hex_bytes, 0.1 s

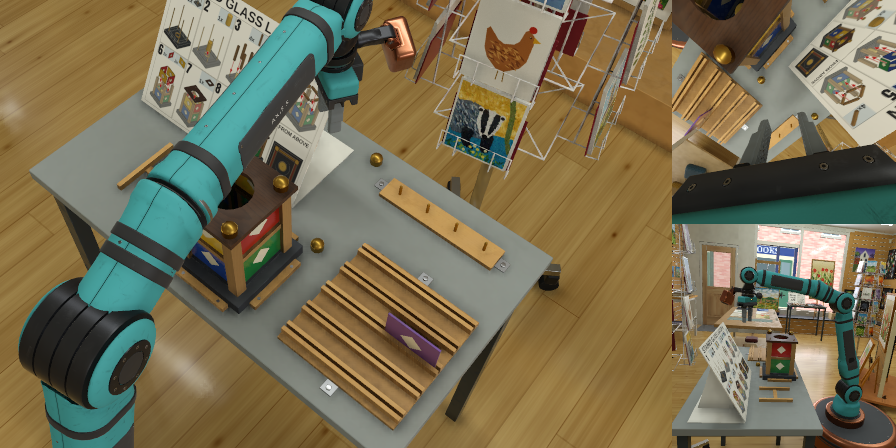R 27 905 827, 0 100 -1, -32 1 95, 38. Camera 1172, 3 83 56, 100 -4 0

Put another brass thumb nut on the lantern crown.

6E08497F08017FC5C1A76
